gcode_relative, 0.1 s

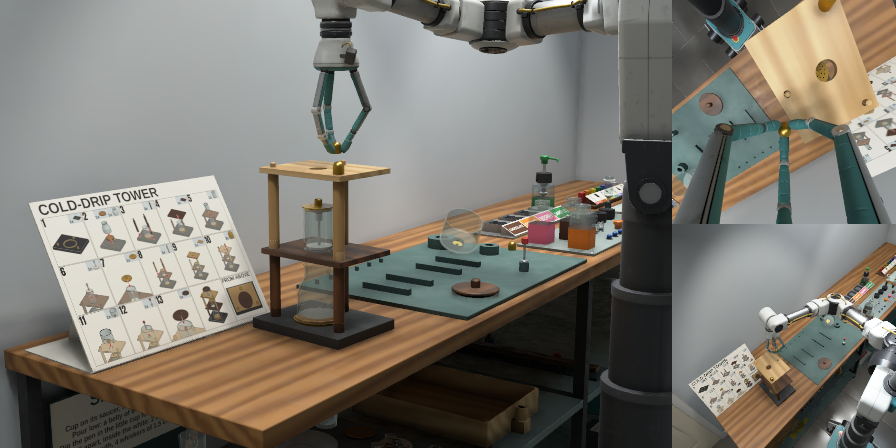R 592 -64 330, -1 0 -100, 97 25 0, 14, tips 0 -12 199, 11 7 199, -13 8 199. Base. Camera -185 1524 518, 43 -88 -19, -90 -44 0

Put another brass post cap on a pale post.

G91 G1 X11.4 Y20.6 Z1.2 A0.0 B0.0 C0.0 S0.0
